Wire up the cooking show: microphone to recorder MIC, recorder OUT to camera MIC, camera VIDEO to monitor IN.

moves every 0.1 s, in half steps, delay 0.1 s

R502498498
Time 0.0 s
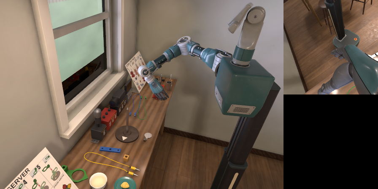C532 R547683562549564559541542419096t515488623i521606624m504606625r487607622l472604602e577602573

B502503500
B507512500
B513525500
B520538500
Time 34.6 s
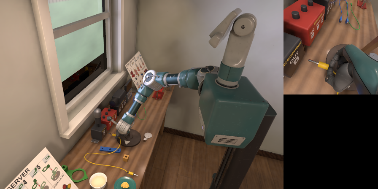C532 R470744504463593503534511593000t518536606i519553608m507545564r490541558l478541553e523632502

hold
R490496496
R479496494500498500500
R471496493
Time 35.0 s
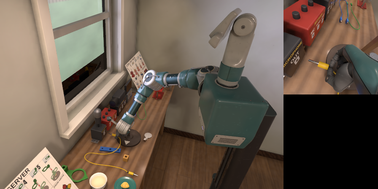C532 R469744504463593503534511593000t518536606i519553608m507545564r490541558l478541553e523633502

R475498494
R480498497
R486498500
R488498500
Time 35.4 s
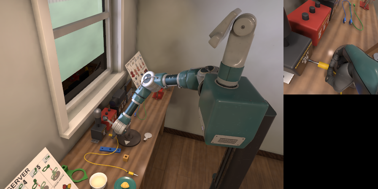C532 R464744503463593503534511594000t518536606i519553608m507545564r490541558l478541553e521633499

R489498502
hold
hold
R503498496500498500500
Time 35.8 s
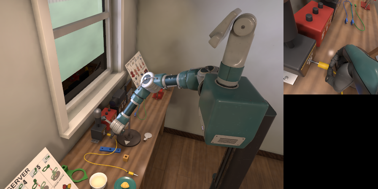C532 R461744504463593502534511594000t518536606i519553608m507545564r490541558l478541553e520634498

hold
hold
R492498501
R483498503
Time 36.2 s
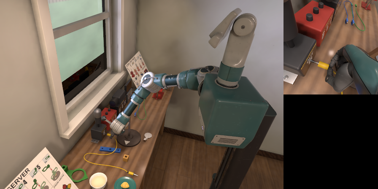C532 R461744503463593502533511594000t518536606i519553608m507545564r490541558l478541553e520634498

R479498505
R477496506
R473496506
R475496504
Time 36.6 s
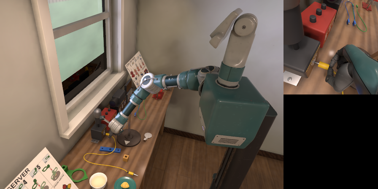C532 R458744504464593502533511594000t517536606i519553608m507545564r490541558l478541553e519635496

R471494505
R468494507
R473496506
R475494504
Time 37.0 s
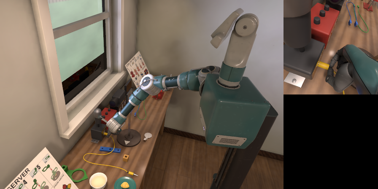C532 R456744505464593502533511594000t517536606i519553607m507545564r490541558l478541553e518636494

hold
hold
R486494502
R496496499
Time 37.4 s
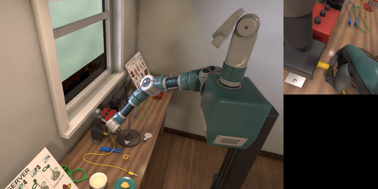C532 R456744505464593502533511594000t517537606i519553607m507545564r490541558l478541553e518636493

R502498498
R507498497
R507498495
hold
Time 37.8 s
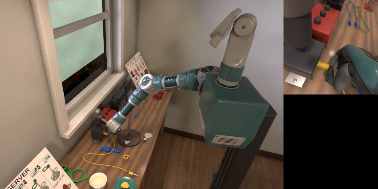C532 R456744505463593502533511594000t517537606i519553607m507545564r490541558l478541553e518635495

Rt501503499i501496499r500501499
Rt500502499i500497499m500500501r500501500
Rm500500502r500500501l501499501
Rt500502499i500498499
Rt500499500i500503499m500500502r500500503l501498503
Rt500495501i499509500m500497505r500500504l500499504
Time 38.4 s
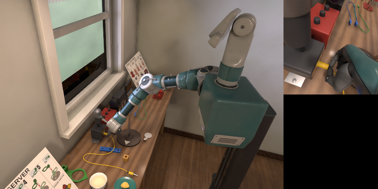C532 R456743505463593502533511594000t518536606i519553608m507544566r490542559l479541553e519635495

Rt500493502i499510500m500498505r500499503
Rt500495501m500499504r500500502
Rt499498499m499502504r500500502l500500502
Rt500500499r500500502
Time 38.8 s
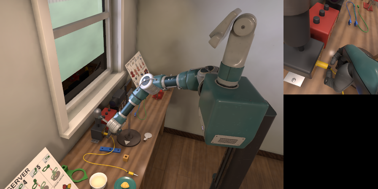C532 R456744505463593502533511594007t518530608i518563608m507542571r490541562l478540557e519635495

Rr500500502
Rm500500501l501500501
Rr500499501
Rr500499501
hold
Rr500500501
R502496498
R509478497
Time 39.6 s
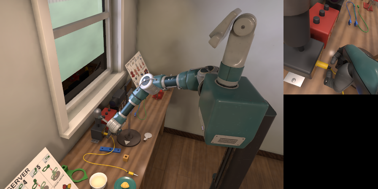C532 R456744505463593502533511594008t518530607i518564608m506543574r490540566l479539559e519635495

R517456497
R522432491502504500500
R527424482502510500500
R530440465504522501500
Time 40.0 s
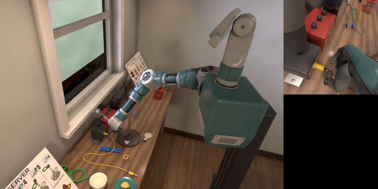C532 R459736505463593503534510594008t518530607i518564608m506543574r490540566l479540559e520629500

R533466451504532499500
R532490441506538499500
R530498440506540499500
R532502443508540499500
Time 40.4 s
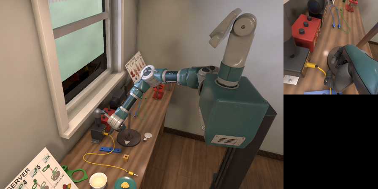C532 R465728497465593512551508586008t518530607i518564608m506543574r490540566l479540559e519626501

R530500444506540501500
R529502446506540501500
R524500451504540499500
R521500457503540496500
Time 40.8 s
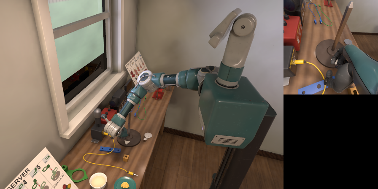C532 R470728486470592525572505569008t518530607i518564608m506543574r490540566l479540559e515631493

R519498461500540498500
R514496464498540498500
R514496468498540498500
R513494472499540496500
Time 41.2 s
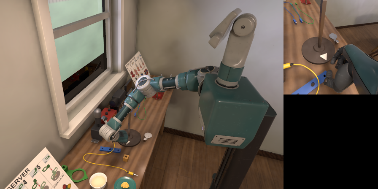C532 R475728478480592533589503546008t518530607i518564608m506543574r490540566l479540559e513635487

R513496470499540496500
R511496469498538498500
R513496470498538498500
R513494470496540497500
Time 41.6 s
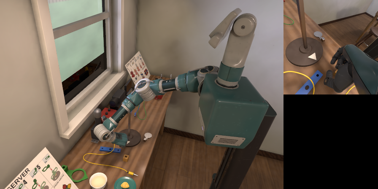C532 R477728473492593536598501520008t518530607i518564608m506543574r490540566l479540559e512638483

R513496472496540497500
R513496472498540498500
R513496472499540496500
R511496469499540496500
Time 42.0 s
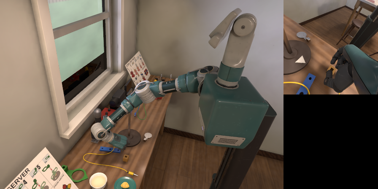C532 R480727467503594535600499492008t518530607i518564608m506543574r490540566l479540559e512640481

R513496470496538497500
R513496472496538497500
R515496474498540498500
R513498474498540498500
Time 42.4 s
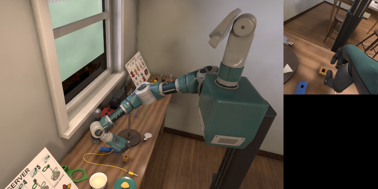C532 R482727462515594531594496466008t518530607i518564608m506543574r490540566l479540559e513641480

R511500473496540497500
R508504477494540497500
R508506479494540497500
R505508481494540497500
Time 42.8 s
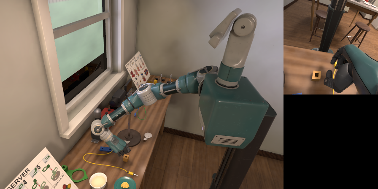C532 R485727456525594524581494441008t518530607i518564608m506543574r490540566l479540559e515643482

R505508481494538497500
R505510481496538497500
R505508481496540497500
R507510481494540497500
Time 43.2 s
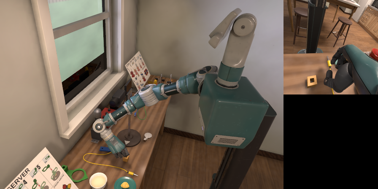C532 R485729452532594513562490422008t518530607i518564608m506543574r490540566l479540559e518646484

R505508481494540497500
R507510481494540497500
R505508481494540499500
R507510481494538499500
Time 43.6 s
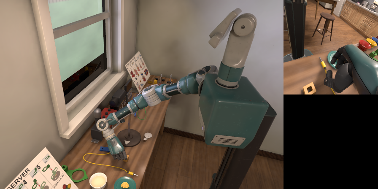C532 R486731449536593500538486408008t518530607i518564608m506543574r490540566l479540559e523649488

R505510483494540499500
R505514483494540497500
R505518485494540499500
R502524486492538501500
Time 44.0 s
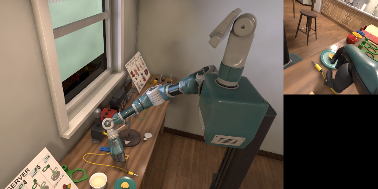C532 R487733445536593487511482402008t518530607i518564608m506543574r490540566l479540559e530652493

R502526488492538501500
R500528490494536501500
R499526492494534501500
R499522492494528501500
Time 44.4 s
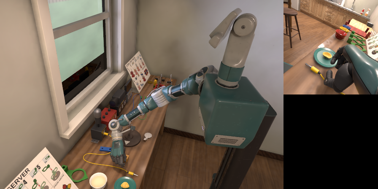C532 R487739442531591474485477404008t518530607i518564608m506543574r490540566l479540559e537655495

R501518494496522501500
hold
R501502496500504502500
hold
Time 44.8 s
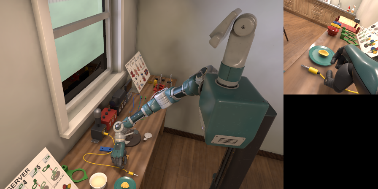C532 R486743441526591467471474408008t518530607i518564608m506543574r490540566l479540559e541658496

R502500498
hold
R509506497
R519520493
R528532491498502500500
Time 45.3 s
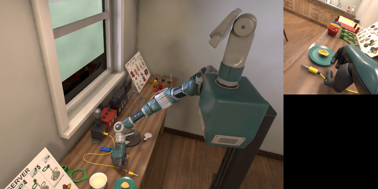C532 R487743441525591466471474408008t518530607i518564608m506543574r490540566l479540559e542658496

R528534489
R522530491498502502500
R515528492
R509524497
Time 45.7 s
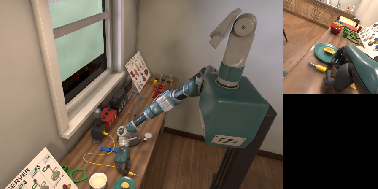C532 R492750439525590465470472409008t518530607i518564608m506543574r490540566l479540559e544662494

R503522496
R500516498
hold
hold
